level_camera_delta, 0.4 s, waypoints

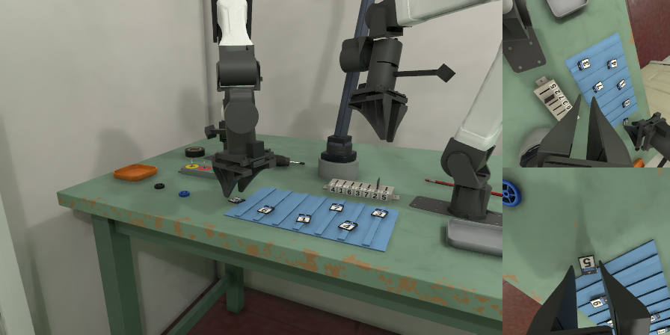R -43 272 706, 7 100 -2, 75 -4 66, 36. L 261 152 672, -22 92 -33, -86 -34 -37, 16. Camera 298, -1 30 95, 100 2 0

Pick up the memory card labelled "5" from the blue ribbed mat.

R501503501499500499500 L500500500
